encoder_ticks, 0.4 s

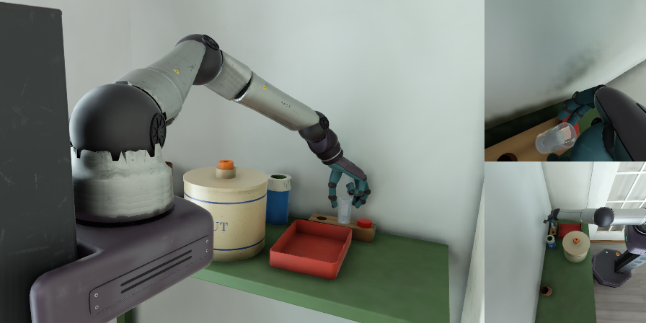R joints -25 75 -49 61 31 32 36, 756 -40 89, 0 1 -100, 74 -67 -1, 45, tips 15 16 124, 24 77 125, 6 77 125, -10 40 66, -21 40 59. Torso joints 799. Base. Camera -278 -438 445, 79 57 -23, 59 -81 3
1765,2902,1490,2743,2406,2406,2453,45,15,16,124,24,77,125,6,77,125,-10,40,66,-21,40,59,799,0,0,2048

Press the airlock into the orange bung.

1764,2905,1490,2742,2406,2405,2456,22,15,28,124,24,65,125,6,66,125,-10,40,65,-22,40,58,799,0,0,2048
